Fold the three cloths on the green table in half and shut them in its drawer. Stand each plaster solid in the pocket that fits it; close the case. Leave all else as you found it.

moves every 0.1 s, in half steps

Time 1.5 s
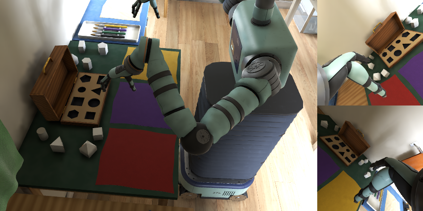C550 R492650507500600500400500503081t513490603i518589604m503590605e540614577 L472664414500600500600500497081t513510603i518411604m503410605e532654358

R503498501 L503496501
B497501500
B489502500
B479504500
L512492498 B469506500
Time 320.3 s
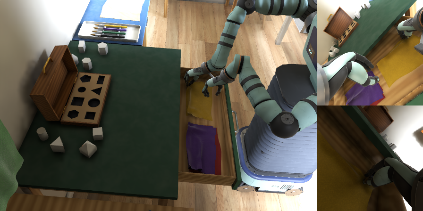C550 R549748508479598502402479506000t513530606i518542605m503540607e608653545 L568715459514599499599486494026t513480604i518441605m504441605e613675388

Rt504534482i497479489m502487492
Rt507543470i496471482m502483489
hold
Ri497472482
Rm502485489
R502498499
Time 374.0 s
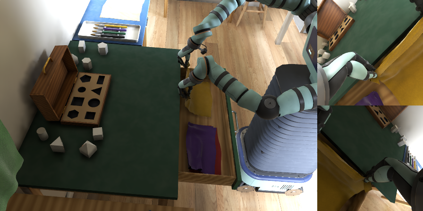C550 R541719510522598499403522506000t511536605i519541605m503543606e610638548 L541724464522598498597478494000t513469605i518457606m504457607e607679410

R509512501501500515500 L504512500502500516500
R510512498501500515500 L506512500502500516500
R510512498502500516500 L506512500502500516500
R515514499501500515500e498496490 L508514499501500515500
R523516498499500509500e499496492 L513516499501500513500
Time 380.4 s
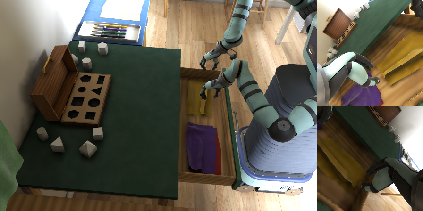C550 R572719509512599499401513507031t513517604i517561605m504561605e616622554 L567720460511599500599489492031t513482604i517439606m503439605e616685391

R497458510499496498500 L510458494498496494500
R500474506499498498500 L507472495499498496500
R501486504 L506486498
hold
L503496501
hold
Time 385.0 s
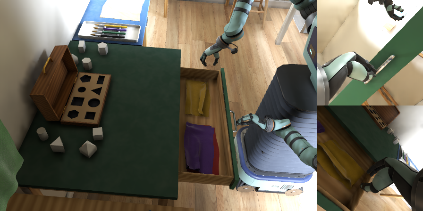C550 R572715510513599499401513506031t513517604i517561605m504561605e618618556 L601744442415552505552586497000t511465604i518460604m503460605e662711371

L439502504e465496514
L435502504e465498515
L437502503501500502500e465498515
L439502504e465498515
L439502504t500498499e466496517
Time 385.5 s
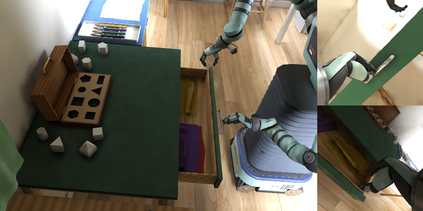C550 R571715510513599499401514506031t513517604i517561605m504561605e618618556 L585745443414551506551586497000t511465604i519459605m503460605e653710374

L439502504e466496517
R500498500 L439500502499500503500e467496519
L437502503e467496521
L437502503i500499500e467496521
L439502502500498500500e468496523
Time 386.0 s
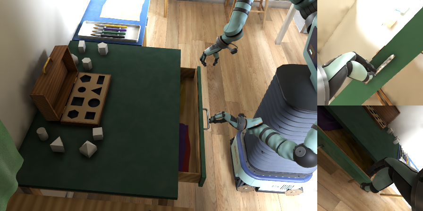C550 R571715510513599499401514506031t513517604i517561605m504561605e618618556 L570745444413550506549587497000t511465603i519459605m503460605e644708379

L439502502501498502500e466496524
L439500502e467494526
L439502502e470494527
L439502502501500502500e470494529
L441500501i500500501e468494529
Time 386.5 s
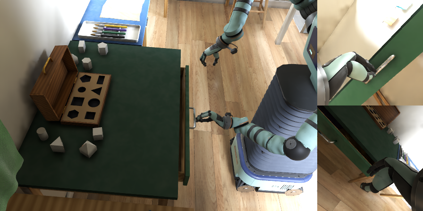C550 R571715510513599499401513506031t513517604i517561605m504561605e618618556 L554745445412548506548588498000t511465603i519459604m503460605e636707385

L442500501
L447502501498500501500
L453500501
L464500501
L470500501501498502500
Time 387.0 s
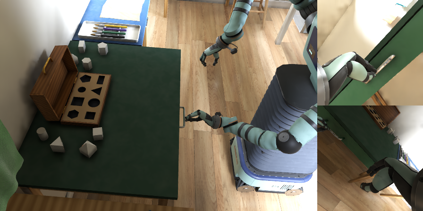C550 R571715510513599499401513506031t513517604i517561605m504561605e618618556 L542745445412547506547588497000t511465603i518460605m503460605e630706391

L474500499
L477500500t500498499
L478500500
L478500500
L478500500i501498500
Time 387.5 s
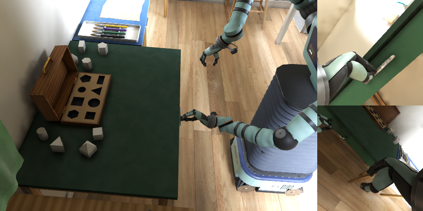C550 R571715510513599499401513506031t513517604i517561605m504561605e618618556 L537745446412546506546589497000t511466603i518460605m503460605e628705395

L482500498
L489500498
hold
hold
L491502499
L489502500
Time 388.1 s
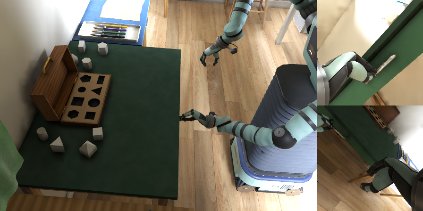C550 R571715510513599499401513506031t513517604i517561605m504561605e618618556 L535744446412546506546589498000t511466603i519461604m503461604e627705396

L489502500t500498499
L489502500
hold
hold
L493504498498500501500
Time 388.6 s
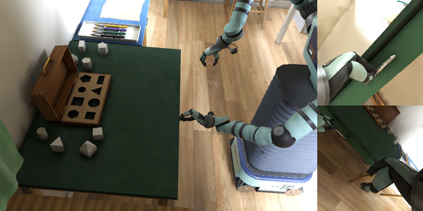C550 R571715510513599499401513506031t513517604i517561605m504561605e618618556 L534745446411546506546589497000t511467603i519461604m503461604e626705397

L491504499500500504500
L487504501500500504500
L487506499500500504500i501496501
L485506499500500506500
L483506500
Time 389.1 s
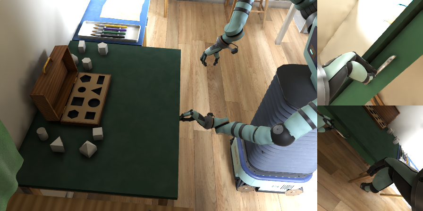C550 R572715510513599499401513506031t513517604i517561605m504561605e618618556 L534744446409541506541591497000t511468603i518463604m503462603e626706400

L480506499500498504500t500497499
L478508500500498504500
Lm500497502
Lt500497499i502493502
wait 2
Rt500494500i500507500m500506500 L491508499t499500499i503489503m499493503
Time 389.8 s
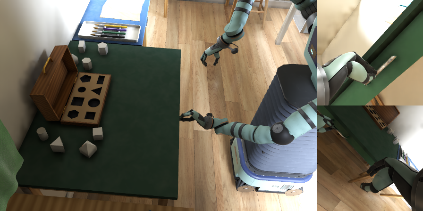C550 R572714510513599499401513506031t513517604i517561605m504561605e618619556 L534744446408539506539592498000t511469603i518464603m504463603e626707401

Rt500488500i500512500m500512500 L506506498499498496500t499515502i504477506m499483505e500496489
R497496503t500483500i500517500m500517500 L528500496499500492500t499532501i504461503m499463503e509494467
R502490506501500502500t500485500i500515500m500515500 L550490496500500489500t500535500i501458501m499462501e519494450
R509484512500500504500 L565476492499500485500t501525499i500473499m501471498e523488438
R508478521500500504500 L567464489498500479500t501512499i497484497e523478431
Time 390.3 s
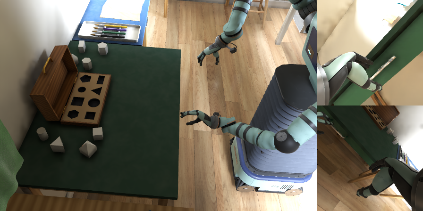C550 R571714511512599499401512506067t513500604i517580606m504579605e619617557 L543744445412547505547588497064t510501604i521424608m503424606e630705390

R502468538500500504500e516492537 L554448486498500473500t501503500m501495499e514462430
R495462555502500506500e526494556 L540438481497500469500t501500500m500499500e507448433
R493460567502500506500e532498567 L531430482496500467500t501499500e500440440
R495458570500500504500e537498567 L531426480498500467500t501499500e499434447
R497460565500500504500e537498558 L533426479498500467500e497430454
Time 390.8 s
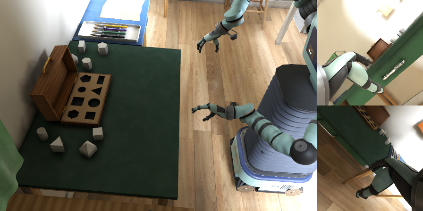C550 R569704526508600499400508506070t513498604i517581605m504580605e627615573 L555728439430571504571570496071t511503604i519420607m503419605e633691372

R497464559e533506554 L533426481498500467500i500496498e496428463
R496468557501500504500e531508548 L533426481498500467500t501499500i499497498e496426467
R497470559501500504500e533504541 L531426480498500467500i499497498e496422472
R497472559501500504500e533510541 L531426480496500467500i499497498e497418475
R496472557500502504500e532512539 L531424482496500467500i500497498
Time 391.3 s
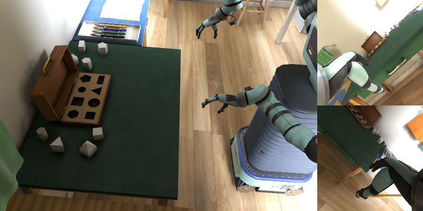C550 R568696542504600500400504506070t513498604i517581605m504580605e638616587 L565709434455589503589545494070t512502604i517421607m503419605e633669362

R497474555500502504500e529508532 L530428482498500467500i500497498
R499476552501500504500 L530432482498500467500i500497498
R496480546501500504500 L530440484498500467500i500497498
R496482540501500504500 L528450485498500467500i500496498
R497486531 L524460489499498470500i501496498
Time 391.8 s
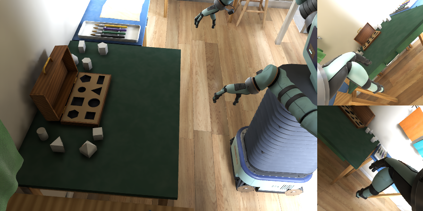C550 R566690556500600500400500506070t513498604i517581605m504580605e646617595 L574693430485599501599515493070t512502604i517421607m503419605e635650359

R496490523 L519470493499498475500i501496498
R497492514 L513482495498500484500i501496498
R499494509 L509488496498500490500i500497498
L506492498500500494500i500497498
L504496499i500497498
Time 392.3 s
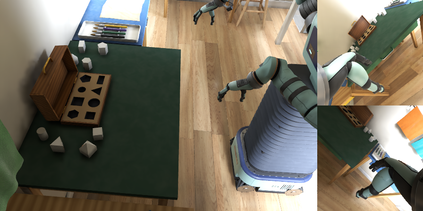C550 R565689560500600500400500506070t513498604i517581605m504580605e648617596 L577689428500600500600500494070t512502604i518421607m503419605e635645360

Li500496498
Li500496498
Li500496498
Li500496498
L502498499i500496498
R503496497 L501498497i500497498
Li500497498
R502498499 Li500497498
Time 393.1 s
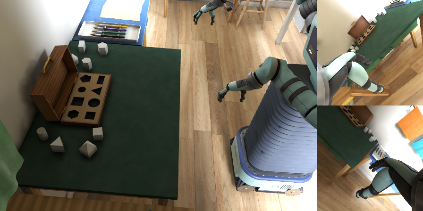C550 R565689560500600500400500506070t513498604i517581605m504580605e647617596 L577689428500600500600500494070t512502604i517421607m503419605e635645360

Li501496498
Li501496498
Li501496498 B502501500
Li500496498 B507502500
Li500497498 B514504500
Li500497498 B521507500
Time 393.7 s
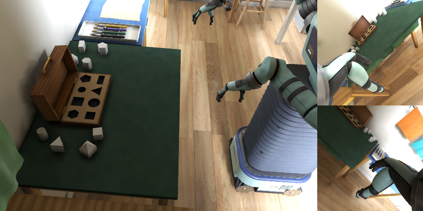C550 R563688559500600500400500506070t513498604i517581605m504580605e644617595 L575688427500600500600500494070t512502604i518421607m503419605e632645359

Li500497498 B529509500
Li500496498 B536511501
Li500496498 B542513501
Li500496498 B547515500
Li500496498 B552517500
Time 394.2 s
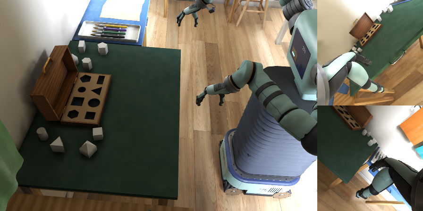C550 R541689553500600500400500506070t513498604i517581605m504580605e622617589 L553689422500600500600500494070t512502604i517421607m503419605e611645353

Li500496498 B556518501
Li500497498 B559518501
Li500497498 B561519500
Li500497498 B563520500
Li501496498 B564520501
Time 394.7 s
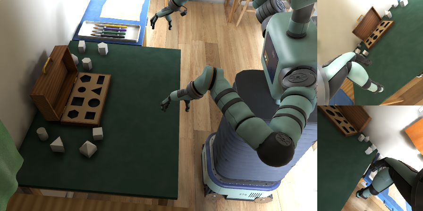C550 R507689545500600500400500506070t513498604i517581605m504580605e589617581 L519689413500600500600500494070t512502604i517421607m503419605e578645345

Li501496498 B563520501
Li501496498 B562520501
Li500496498 B560519500
Li500497498 B558518500
Li500497498 B554517501
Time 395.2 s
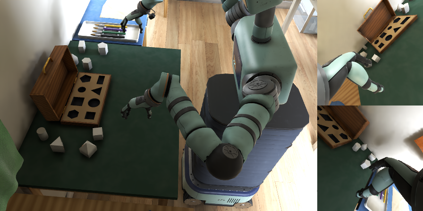C550 R472689535500600500400500506070t513498604i517581605m504580605e554617572 L484689403500600500600500494070t512502604i518421607m503419605e543645335

Li500497498 B549515501
Li500496498 B544513500
Li500496498 B538512500
Li500496498 B531510500
Li500496498 B525508500
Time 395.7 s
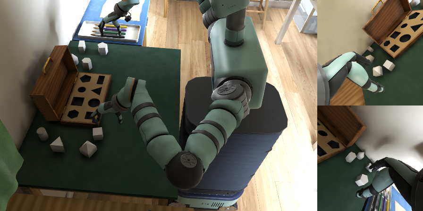C550 R448689529500600500400500505070t513498604i517581605m504580605e530617566 L461689397500600500600500495070t512502604i517421607m503419605e520645329

Li500497498 B518506500
Li500497498 B510503500
Li500497498
Li500496498
hold
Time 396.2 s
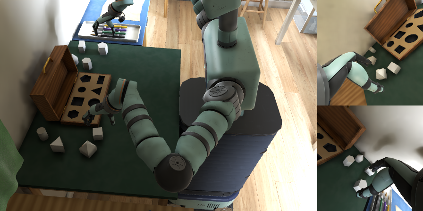C550 R443689528500600500400500505070t513498604i517581605m504580605e525617564 L456689396500600500600500495070t512502604i517421607m503419605e515645328

Li501496498
Li501496498
Li501497498
Li500497498
Li500497498
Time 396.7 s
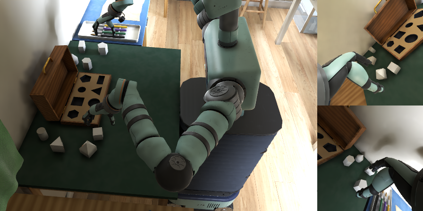C550 R443689527500600500400500505070t513498604i517581605m504580605e525617564 L456689396500600500600500495070t512502604i518421607m503419605e515645328

Li500496498
Li500496498
L499500503t500495500i500495498m500504500
L495504508500498500500t500494500i500501498m500505500
L489510515500494500500i500504498
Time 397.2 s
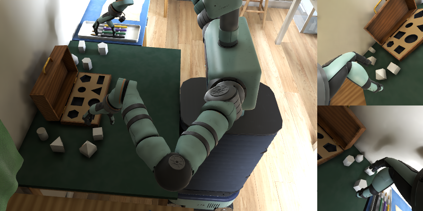C550 R443689528500600500400500505070t513498604i517581605m504580605e525617564 L455690397500600500600500495065t513499604i518420607m503422605e513646329

L481520524500490500500t500495500m500505500
L477532530500486500500t500496500i500506499m500505500
L472542534501482502500t500491500i500501500
L474552533501480502500t500499500m500501500
L483556524498482501500i500501500m500501500
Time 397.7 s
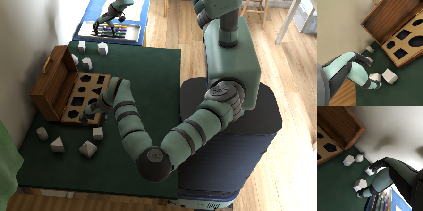C550 R443689528500600500400500505070t513498604i517581605m504580605e525617564 L448700405500600500600500510051t513491604i517426605m503428605e502654338

L492554514498486501500t500502500i500502500
L498550505501492502500
L502546499
L504544499
L502540499500500500500
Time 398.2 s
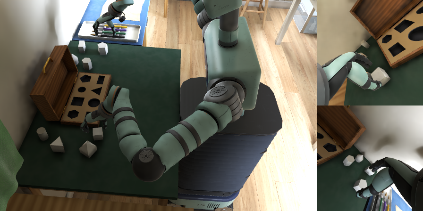C550 R443689528500600500400500505070t513498604i517581605m504580605e525617564 L447715407500600500599500517052t513493604i517428605m503428605e499663341

L502530499
L503518501
L503506501
hold
hold
hold
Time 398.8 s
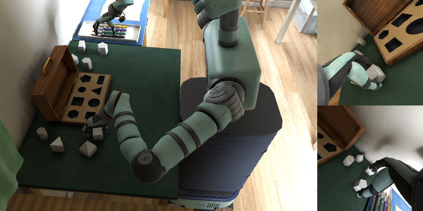C550 R443689528500600500400500505070t513498604i517581605m504580605e525617564 L447720407500600500599500517052t513493604i517428605m503428605e500666342

hold
L501496497
hold
L502496499
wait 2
Lt500496500i500504500m500504500
Lt500495500i500505500m500505500
Lt500495500m500505500
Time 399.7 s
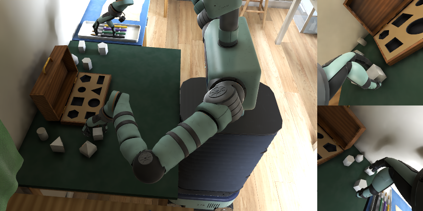C550 R443689528500600500400500505070t513498604i517581605m504580605e525617564 L446720407500600500599500517047t513491604i517431605m503431605e500666342

Lt500495500i500505500m500505500
Lt500496500i500505500m500505500
Lt500496500i500505500m500505500
Lt500496500i500505500m500505500
Lt500496500i500505500m500505500
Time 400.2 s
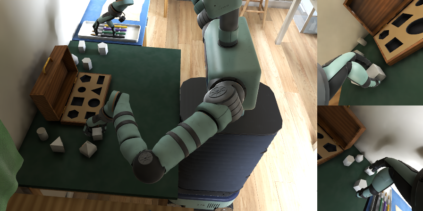C550 R443689528500600500400500505070t513498604i517581605m504580605e525617564 L446720407500600500599500517035t513485604i517438605m503438606e500666342

Lt500501500i500505500m500506500
Lt500497499i500502499m500501499
Lt500491499i500504499m500502499
Lt501484497i500506498m500502498
Li500507499m500504499
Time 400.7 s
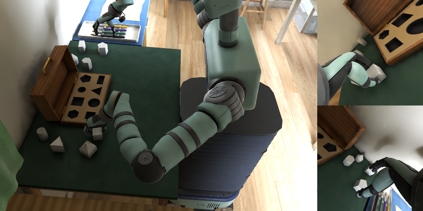C550 R443689528500600500400500505070t513498604i517581605m504580605e525617564 L446720407500600500599500517032t513484604i517440605m503439605e500666342

Lt501485497i500509498m500505498
Lt501486497
Lm500506499
hold
L502492499
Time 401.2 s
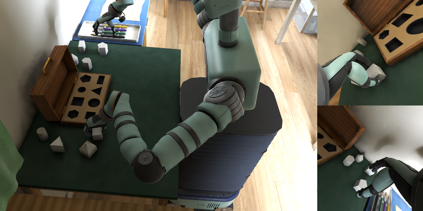C550 R443689528500600500400500505070t513498604i517581605m504580605e525617564 L446720407500600500599500517031t513483604i518440605m503440605e500666342

L502482499
L503470501
L502458506
L497456514500504500500
L486464531500510500500
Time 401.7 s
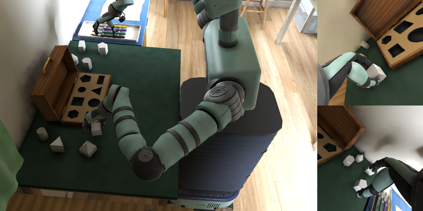C550 R443689528500600500400500505070t513498604i517581605m504580605e525617564 L446712408500600500599500515031t513483604i518440605m503440606e499662342

L479476547500514500500
L476486554500516500500
L475492557500516500500
L474496555501516502500
L477500552501516502500
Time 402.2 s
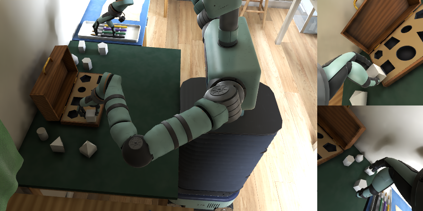C550 R443689528500600500400500505070t513498604i517581605m504580605e525617564 L439709423500600500600500501031t513483604i518440605m503440606e491663353

L483504541500516500500
L491508527501512502500
L498512511501506502500
L502514499
L501506497
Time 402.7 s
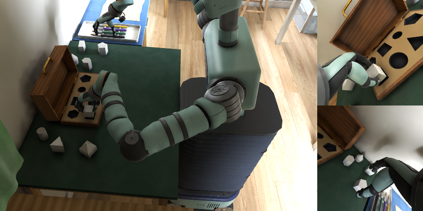C550 R443689528500600500400500505070t513498604i517581605m504580605e525617564 L436713429500600499600500492031t513483604i518440605m503440606e489666358

hold
hold
L504498499
L504500499
L504500499498502501500
L502500499
